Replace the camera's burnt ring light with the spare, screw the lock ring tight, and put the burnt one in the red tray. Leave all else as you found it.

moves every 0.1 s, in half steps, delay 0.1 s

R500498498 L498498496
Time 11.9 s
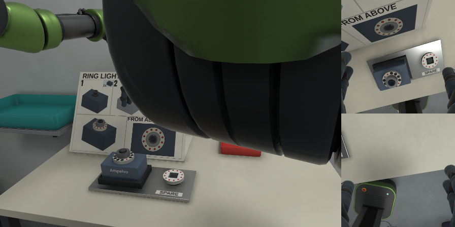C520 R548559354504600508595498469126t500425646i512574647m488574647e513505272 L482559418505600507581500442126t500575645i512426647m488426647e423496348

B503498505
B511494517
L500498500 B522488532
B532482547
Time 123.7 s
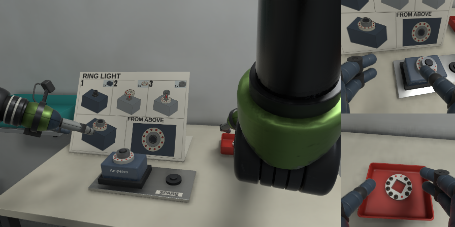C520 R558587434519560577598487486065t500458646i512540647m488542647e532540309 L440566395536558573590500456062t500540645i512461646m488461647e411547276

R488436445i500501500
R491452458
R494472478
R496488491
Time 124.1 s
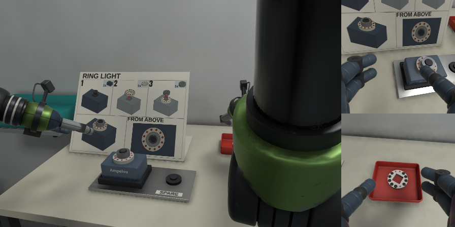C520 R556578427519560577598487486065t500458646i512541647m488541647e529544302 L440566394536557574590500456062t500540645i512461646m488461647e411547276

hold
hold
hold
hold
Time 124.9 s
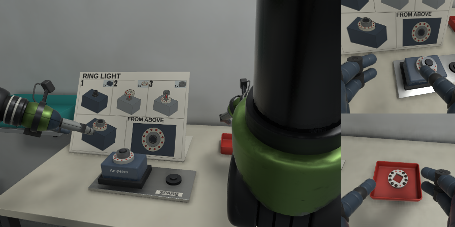C520 R556577426519560578598487486065t500458646i512541647m488541647e529544301 L440566395536557573590500456062t500540645i512461646m488461647e411547276

R501498498
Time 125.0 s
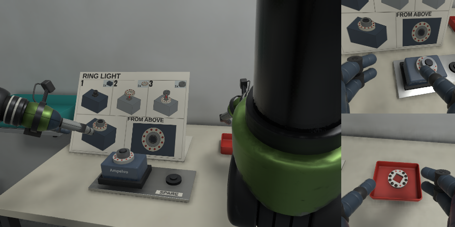C520 R556577426519560578598487486065t500458646i512541647m488541647e529544301 L440566395536558573590500456062t500540645i512461646m488461647e411547276

hold
hold
hold
hold
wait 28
done
